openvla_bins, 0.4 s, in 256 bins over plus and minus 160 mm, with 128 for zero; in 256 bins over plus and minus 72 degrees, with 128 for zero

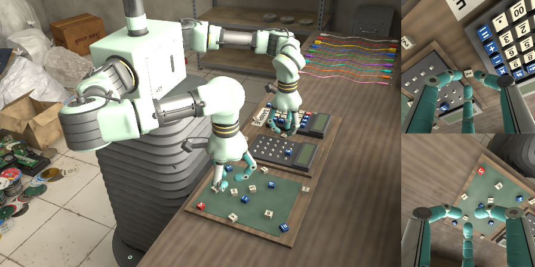R 67 116 887, 8 82 57, 47 -53 70, 26, tips 0 -21 133, 18 10 133, -18 10 133. L 279 -15 1202, 8 82 57, 50 -52 69, 27, tips 0 22 147, 19 -11 147, -18 -11 146. Base. Camera 744, -8 -82 -57

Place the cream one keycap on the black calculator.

128 128 128 128 128 128 47 128 128 128 128 128 128 128 128 128 128 129 129 128 128 128 48 128 128 128 128 128 128 128 128 128 128 128 128
